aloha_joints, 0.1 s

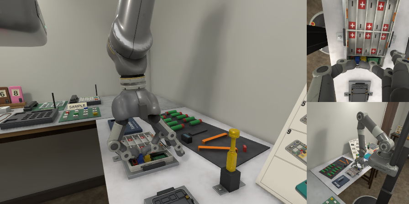R joints 9 54 -3 142 -3 -21 11, 335 -58 37, 4 0 -100, 99 -13 4, 5, tips 0 -16 158, 30 100 174, 0 12 160, -30 100 174. Torso joints 972. Camera 184 -407 270, 47 85 -24, 87 -49 -3
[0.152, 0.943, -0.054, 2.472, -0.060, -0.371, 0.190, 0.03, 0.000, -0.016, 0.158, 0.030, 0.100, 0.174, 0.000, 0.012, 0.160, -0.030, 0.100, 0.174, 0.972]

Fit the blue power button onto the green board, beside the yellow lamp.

[0.152, 0.940, -0.054, 2.473, -0.061, -0.370, 0.190, 0.03, 0.000, -0.017, 0.158, 0.030, 0.100, 0.174, 0.000, 0.013, 0.160, -0.030, 0.100, 0.174, 0.972]
